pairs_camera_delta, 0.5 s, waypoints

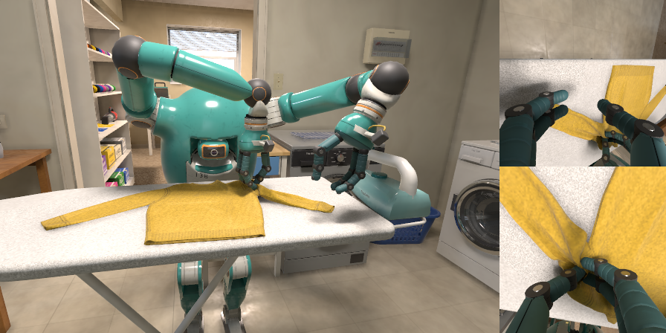R 11 45 755, -3 96 28, -87 11 -47, 0, tips 0 -5 145, 12 5 147, -12 6 146. L 168 28 597, -48 87 14, -86 -43 -28, 39, tips 0 29 145, 12 -28 147, -12 -28 147. Camera 1165, 2 -96 -28

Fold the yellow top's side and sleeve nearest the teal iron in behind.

R: position x=-14 y=-15 z=-7 rotation rx=+0.1 ry=+5.3 rz=+1.9 thumb thumb_x=+0 thumb_y=+25 thumb_z=-16 index index_x=+0 index_y=-21 index_z=-12 middle middle_x=+0 middle_y=-19 middle_z=-10 | L: position x=+0 y=+0 z=+0 grip=+1 thumb thumb_x=+0 thumb_y=+0 thumb_z=+0 index index_x=+0 index_y=+0 index_z=+0 middle middle_x=+0 middle_y=+0 middle_z=+0
